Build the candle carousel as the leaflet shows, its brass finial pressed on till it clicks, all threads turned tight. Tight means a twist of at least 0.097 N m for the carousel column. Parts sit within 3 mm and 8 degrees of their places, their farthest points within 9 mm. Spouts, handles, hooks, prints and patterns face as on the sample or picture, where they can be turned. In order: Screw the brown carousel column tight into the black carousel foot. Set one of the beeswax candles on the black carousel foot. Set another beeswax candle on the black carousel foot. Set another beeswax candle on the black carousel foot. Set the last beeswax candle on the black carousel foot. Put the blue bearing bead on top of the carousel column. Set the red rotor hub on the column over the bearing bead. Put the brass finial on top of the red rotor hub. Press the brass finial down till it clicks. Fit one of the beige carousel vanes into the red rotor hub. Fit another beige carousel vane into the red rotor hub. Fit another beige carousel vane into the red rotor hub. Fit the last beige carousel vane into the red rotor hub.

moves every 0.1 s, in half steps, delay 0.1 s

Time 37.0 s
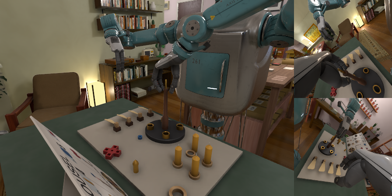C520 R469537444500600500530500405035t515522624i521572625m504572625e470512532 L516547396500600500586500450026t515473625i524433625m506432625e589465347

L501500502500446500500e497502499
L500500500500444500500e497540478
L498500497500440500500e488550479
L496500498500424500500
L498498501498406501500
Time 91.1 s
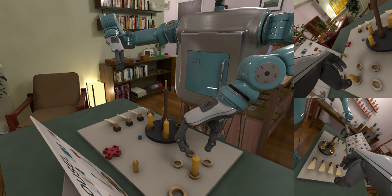C520 R469537444500600500530500405035t515522624i521572625m504572625e470512532 L531569340500600500600500495037t515479624i524428625m506428625e621494332

L500542500498498501500
L500538500
L501528502500500500500
L500518500
L500512500
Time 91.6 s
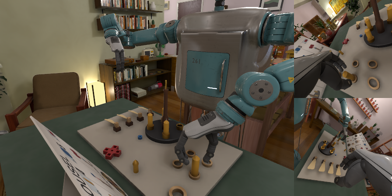C520 R469537444500600500530500405035t515522624i521572625m504572625e470512532 L531578341500600500600500496036t515479624i524428625m506428625e619498332

L500506500
hold
hold
Lt500495500i500504500m500505500
hold
Li500504500m500505499
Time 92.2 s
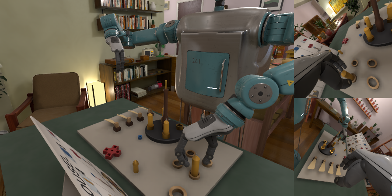C520 R469537444500600500530500405035t515522624i521572625m504572625e470512532 L531579341500600500600500496030t515476624i524431625m506432626e619499332

Lt500496500i500504500m500505499
Li500504500m500505500
Lt500497500i500504500
Lt500496500i500504500m500504500
Li500504500m500505500
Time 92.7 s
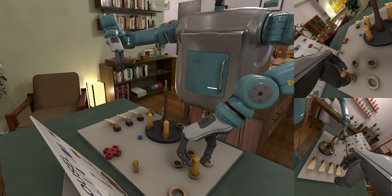C520 R469537444500600500530500405035t515522624i521572625m504572625e470512532 L531578341500600500600500496019t515471624i524436625m506438625e619499332

Lt500496500i500504500
Lt500496500i500504500m500505500
Lt500501500i500504500m500499500
Li500505500
Lt500494498i500502499m500504498
